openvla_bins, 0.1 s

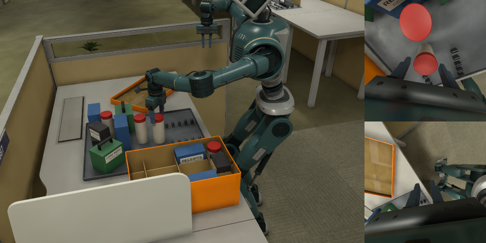R 136 -424 1848, 3 84 54, 100 0 -6, 26. L -117 -23 1560, 4 85 53, 46 -49 74, 71. Base. Camera 949, -4 -85 -53

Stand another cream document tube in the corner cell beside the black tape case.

128 128 128 128 128 128 60 128 128 128 128 128 128 155 128 128 128
